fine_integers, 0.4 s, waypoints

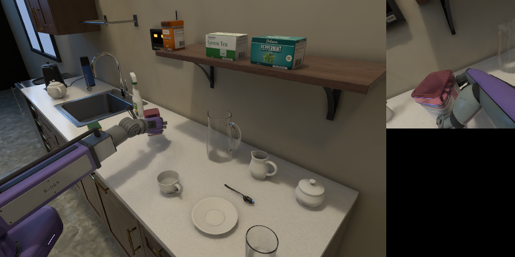R 403 650 115, -27 82 -50, 95 31 0, 68, tips 14 5 123, 21 88 123, 4 88 123, -13 86 120, -28 82 106. Camera 657 -359 619, -5 88 -47, 100 3 -5
40286,65006,11452,-12825,-17751,-7393,6825,1377,496,12285,2079,8818,12262,403,8825,12296,-1290,8615,11955,-2809,8226,10631

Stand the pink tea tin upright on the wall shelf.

41129,62681,20960,-14414,-16752,-8310,5287,1691,3703,11683,2080,6819,12262,442,7989,12208,-1188,8148,11954,-2805,8231,10678
